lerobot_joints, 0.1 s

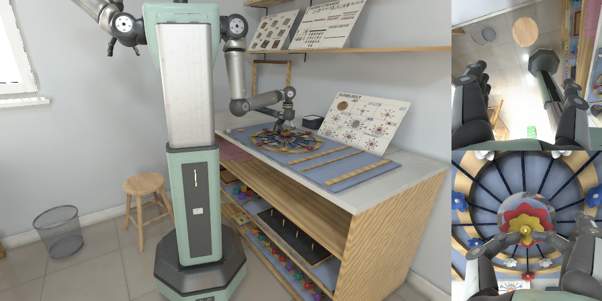R joints -13 -3 61 108 43 -104 -123, 133 -562 862, -1 0 -100, 94 35 -1, 15, tips 0 -18 129, 23 83 142, 0 15 131, -23 84 142. L joints 161 52 -139 121 -84 39 -127, 411 330 1315, 0 0 -100, 0 -100 0, 126, tips 0 76 145, 23 -74 147, 0 -74 147, -23 -74 147. Torso joints 889. Base. Camera -1118 34 1308, 91 -17 -38, -19 -98 -2
{"right_j1.pos": -12.5, "right_j2.pos": -3.0, "right_j3.pos": 60.8, "right_j4.pos": 108.3, "right_j5.pos": 42.9, "right_j6.pos": -103.5, "right_j7.pos": -123.1, "right_grip.pos": 12, "right_thumb_x.pos": 0.0, "right_thumb_y.pos": -18.1, "right_thumb_z.pos": 128.8, "right_index_x.pos": 23.0, "right_index_y.pos": 82.8, "right_index_z.pos": 142.3, "right_middle_x.pos": 0.0, "right_middle_y.pos": 14.5, "right_middle_z.pos": 130.6, "right_ring_x.pos": -23.0, "right_ring_y.pos": 83.5, "right_ring_z.pos": 142.5, "left_j1.pos": 161.1, "left_j2.pos": 51.8, "left_j3.pos": -138.9, "left_j4.pos": 120.8, "left_j5.pos": -83.5, "left_j6.pos": 38.9, "left_j7.pos": -126.8, "left_grip.pos": 100, "left_thumb_x.pos": 0.0, "left_thumb_y.pos": 75.7, "left_thumb_z.pos": 144.9, "left_index_x.pos": 23.0, "left_index_y.pos": -74.0, "left_index_z.pos": 146.6, "left_middle_x.pos": 0.0, "left_middle_y.pos": -74.0, "left_middle_z.pos": 146.6, "left_ring_x.pos": -23.0, "left_ring_y.pos": -74.0, "left_ring_z.pos": 146.6, "t1.pos": 889.0, "forward.pos": 0.0, "left.pos": 0.0, "turn_left.pos": 0.0}

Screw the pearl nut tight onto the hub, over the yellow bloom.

{"right_j1.pos": -14.2, "right_j2.pos": -2.9, "right_j3.pos": 58.4, "right_j4.pos": 111.0, "right_j5.pos": 42.2, "right_j6.pos": -105.3, "right_j7.pos": -121.1, "right_grip.pos": 23, "right_thumb_x.pos": 0.0, "right_thumb_y.pos": -26.1, "right_thumb_z.pos": 129.8, "right_index_x.pos": 23.0, "right_index_y.pos": 95.8, "right_index_z.pos": 134.3, "right_middle_x.pos": 0.0, "right_middle_y.pos": 23.5, "right_middle_z.pos": 130.6, "right_ring_x.pos": -23.0, "right_ring_y.pos": 96.5, "right_ring_z.pos": 133.5, "left_j1.pos": 161.1, "left_j2.pos": 51.8, "left_j3.pos": -138.9, "left_j4.pos": 120.8, "left_j5.pos": -83.5, "left_j6.pos": 38.9, "left_j7.pos": -126.9, "left_grip.pos": 100, "left_thumb_x.pos": 0.0, "left_thumb_y.pos": 75.7, "left_thumb_z.pos": 144.9, "left_index_x.pos": 23.0, "left_index_y.pos": -74.0, "left_index_z.pos": 146.6, "left_middle_x.pos": 0.0, "left_middle_y.pos": -74.0, "left_middle_z.pos": 146.6, "left_ring_x.pos": -23.0, "left_ring_y.pos": -74.0, "left_ring_z.pos": 146.6, "t1.pos": 889.0, "forward.pos": 0.0, "left.pos": 0.0, "turn_left.pos": 0.0}
